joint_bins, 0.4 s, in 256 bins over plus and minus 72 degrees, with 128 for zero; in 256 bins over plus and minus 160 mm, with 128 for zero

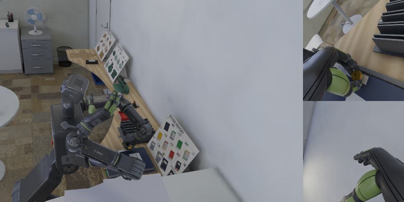R joints 101 45 28 136 70 -103 131, 140 -299 1511, 32 76 56, 75 -56 34, 96, tips 15 -12 123, 21 106 124, 4 106 125, -13 107 122, -28 104 102. L joints 90 12 -110 78 -71 104 25, 421 99 850, 1 -1 -100, 77 -64 1, 17, tips 16 -31 125, 24 -64 126, 6 -63 125, -10 -40 61, -20 -39 54. Torso joints 392. Base. Camera -91 -1352 2117, 35 80 -50, 93 -34 10

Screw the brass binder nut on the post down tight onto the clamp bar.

129 128 127 127 127 128 128 255 128 128 128 128 128 128 128 128 128 128 128 128 128 128 128 139 127 117 163 91 121 76 4 128 126 127 128 129 127 128 128 128 128 127 126 128 127 127 126 128 128 128
